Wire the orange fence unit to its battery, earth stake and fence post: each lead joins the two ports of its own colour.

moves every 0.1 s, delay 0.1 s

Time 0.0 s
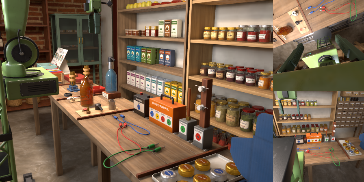C514 R449507575500600500539500408104e382355547

hold
B500502497
B500506489
B500513477
B500520465
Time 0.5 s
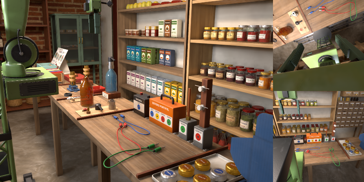C514 R449507574500600500537500407104e381355548

B499527454
B498532445
B496537437
B494541430
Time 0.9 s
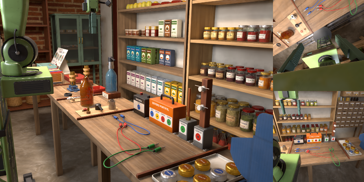C514 R448507571500600500524500403104e377355554

B492544425
B489546422
B485546421
B483544421
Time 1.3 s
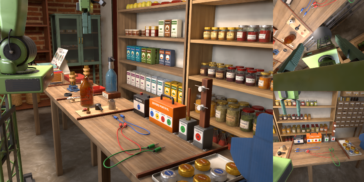C514 R441507566500600500501500400104e369355565

B482542423
B480538427
B479534433
B481529441
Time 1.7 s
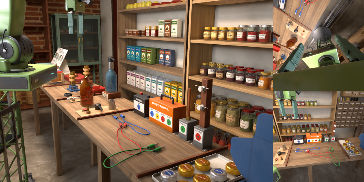C514 R429507561500600500479500402104e359355576

B483523450
B486517460
B489513470
B493508482
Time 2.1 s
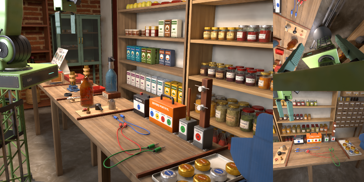C514 R419507557500600500465500406104e352355583

B497503493
hold
hold
hold
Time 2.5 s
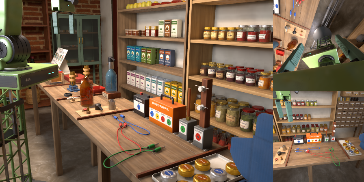C514 R418507557500600500463500407104e350355585

hold
hold
R501500499
R505501495499499500500
R511504490498498499500
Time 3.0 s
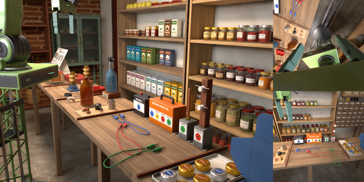C514 R418507557500600500463500407104e350355585

R522507481496497499500
R531510472494495499500
R539514466493494498500
R542516464492493497500
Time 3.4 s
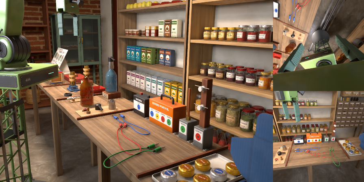C514 R427510549501600495468495405104e360356580

R543516464492492497500
R544518466493492497490
R544520467494492496500
R544521468494491496483
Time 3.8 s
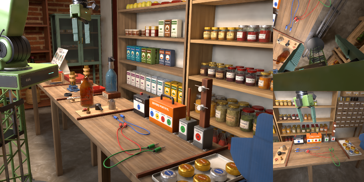C514 R445517534505599485478486403101e380360571

R544522470495491496500
R545524471496491496487
R544526472496490496500
R544528475497489496486
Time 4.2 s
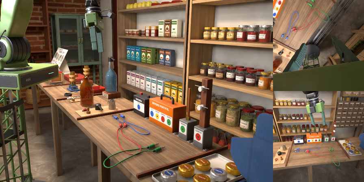C514 R463527521513597479490481402077e400367561

R544530477498489495500
R543532478498490495485
R541534480499489496500
R540536483500489496485
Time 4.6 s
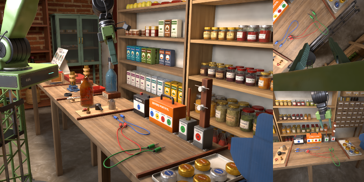C514 R482540511521595479504477403056e418378550

R539539485501489496500
R536539487501489496485
R529534491502490497500
R522527494502492497500
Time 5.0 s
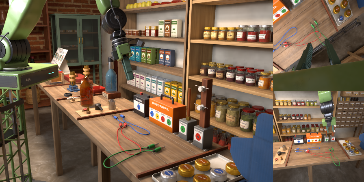C514 R498556505529594484519478404034e436392538

R518523495502493498500
R519528495503492498496
R522538496504490498500
R524546498505488498500
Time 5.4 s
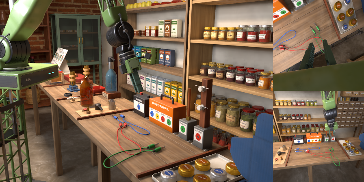C514 R506568503533594490529480406025e446403531

R523551500506488498500
R518552502507488498500
R513553504508488498500
R510553506508488499500
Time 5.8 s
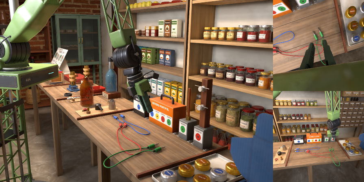C514 R516590503536593505545487411026e459422519

R506551507508488500500
R503545508507490500500
R500533506506493500500
R499521504504495500500
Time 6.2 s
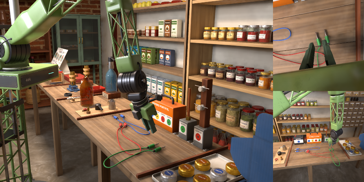C514 R518611505534592521559497419026e469443509

R498510502
R499504501501499500500
hold
hold
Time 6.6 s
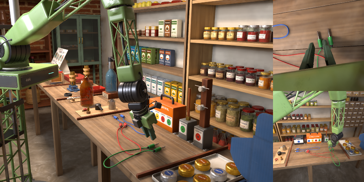C514 R518617507533591527563500422026e471449507

R501500500
hold
hold
R500505500
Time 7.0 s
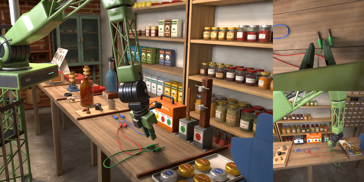C514 R518617507533591527563500422026e471449507

R500511499
R501518499
R501521499
R500519500500499500500
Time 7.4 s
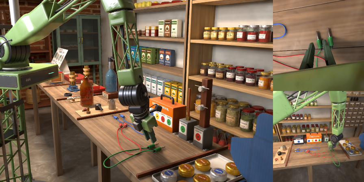C514 R518622506533591527563500422026e472452505

R500513500
R499507500
R500504500
hold
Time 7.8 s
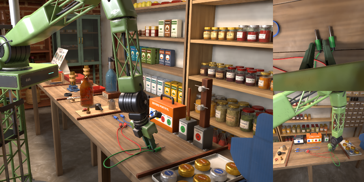C514 R518628506532591527564500423026e474458504

hold
R500500500500500500474
hold
hold
hold
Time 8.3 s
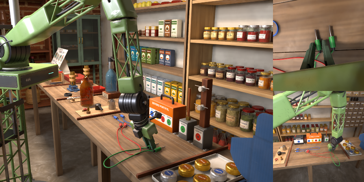C514 R518628506532591527564500423017e475458504

hold
hold
hold
hold
R500494500
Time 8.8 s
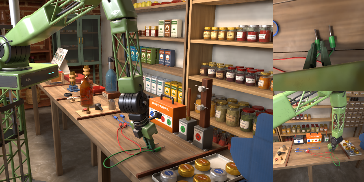C514 R518628506532591527564500423013e475458504

R501487501
R502479508500501500500
R504477517500502500500
R509480530500504500500
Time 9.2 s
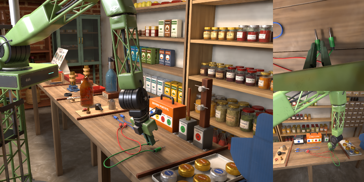C514 R519623508533591527563500422013e473454506

R512487541500505500500
R514493547500505500500
R514496548500506500500
R514500546500506500500
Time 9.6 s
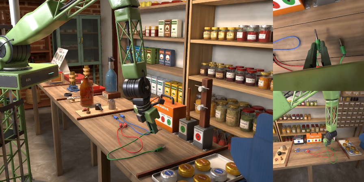C514 R524617523534591524558500418013e477447520

R513502542500505500500
R509502531500503500500
R506502521501502500500
R503502511
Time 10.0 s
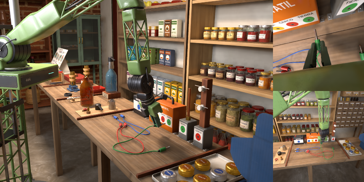C514 R529617541536591521552500414013e484446535

R502501505500501500500
R500500501
hold
hold
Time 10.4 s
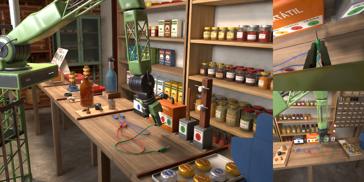C514 R530617544536591521550500414013e485447538

R500500500
R502500501
R506500503
R509501505
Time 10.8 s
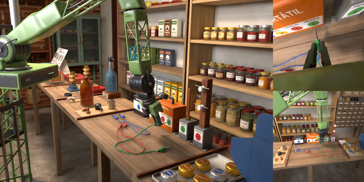C514 R530617544536591521550500414013e485447538

R510501506
R511500507
R513499508
R514500509
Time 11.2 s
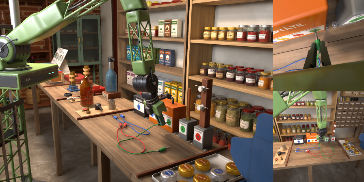C514 R535618547536591521550500414013e486448541

R514500508
R514500508500500499500
R515500508
R511500506
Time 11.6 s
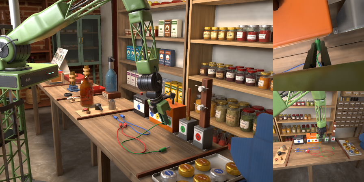C514 R539618549536591521550500414013e488448544

R508500504
hold
hold
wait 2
R504501502
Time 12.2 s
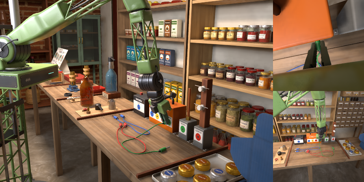C514 R540617549535591520550500414013e488448545

R501501500
R500501500
R500501501501500499513
hold
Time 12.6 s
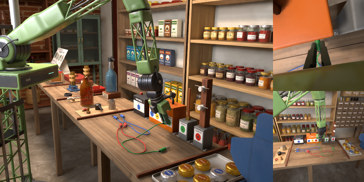C514 R540617549537591521550500414013e488448545

hold
hold
hold
hold
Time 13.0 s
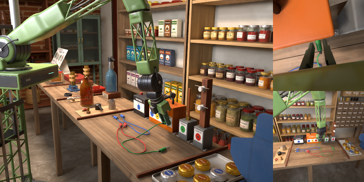C514 R540618550537590521550500413026e488449545

hold
R495496497
R490491493
R482485486
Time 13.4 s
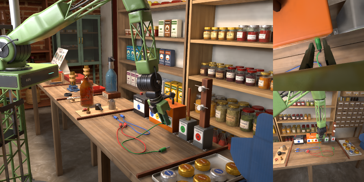C514 R538617549537590521550500413026e488448544

R476483478500499501500
R474488466500497501500
R477495457500496500500
R482502451500495500500
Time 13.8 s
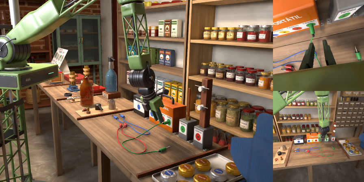C514 R529611537536591522552500415026e481441536

R487504450500494500500
R493506449500494500500
R499508450500494500500
R507509454500494500500
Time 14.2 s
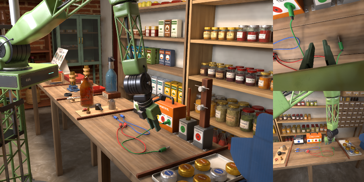C514 R524613516534590525559500420026e474444518

R513510459500494500500
R514510469499495500500
R512507481499497500500
R508503491
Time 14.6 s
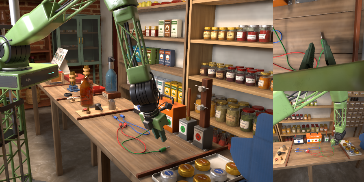C514 R529617500532591528566500425026e472451506

R504502496500499500500
hold
hold
R501500500
hold
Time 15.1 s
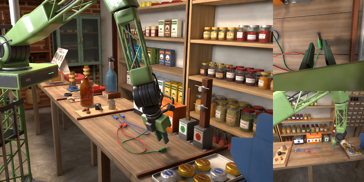C514 R530618499532591528567500425026e472454505

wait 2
R500505500
R499511500
R499517500
R500520500500501500500
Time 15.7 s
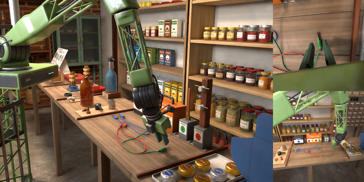C514 R530620499531591528567500425026e473455504

R500519500
R500514500
R500507500
R500504500
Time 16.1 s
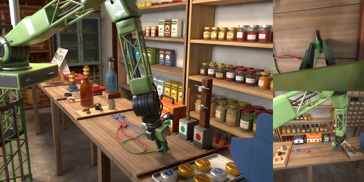C514 R530627499532591528566500425026e476462503

hold
hold
R500500500500500500474
hold
